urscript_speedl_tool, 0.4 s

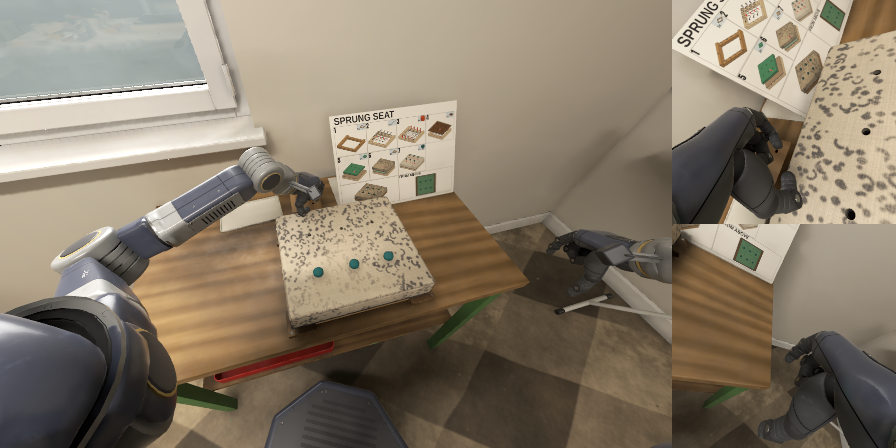R 464 446 253, 0 100 0, 13 0 99, 54, tips 15 0 124, 15 94 125, 6 44 75, -10 41 66, -21 39 59. L -68 499 483, 3 100 4, -51 5 -86, 18, tips 17 -24 107, 17 -70 108, 7 -43 74, -10 -40 66, -21 -39 59. Base. Head 11 50. Camera 611, 0 77 64, 100 0 0

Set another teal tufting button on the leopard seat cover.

speedl(in_tool([0.000, 0.000, 0.000, 0.00, 0.00, 0.00]), a=5) # right
rq_move(111) # right
set_thumb([0.000, 0.000, 0.000]) # right
set_index([0.000, 0.000, 0.000]) # right
set_middle([0.000, 0.000, 0.000]) # right
set_ring([0.000, 0.000, 0.000]) # right
set_little([0.000, 0.000, 0.000]) # right
speedl(in_tool([-0.104, -0.131, 0.037, 0.00, -0.02, -0.21]), a=5) # left
rq_move(208) # left
set_thumb([0.000, 0.000, 0.000]) # left
set_index([0.000, 0.000, 0.000]) # left
set_middle([0.000, 0.000, 0.000]) # left
set_ring([0.000, 0.000, 0.000]) # left
set_little([0.000, 0.000, 0.000]) # left
set_base([0.000, 0.000, 0.000])
set_head([0.00, 0.00])
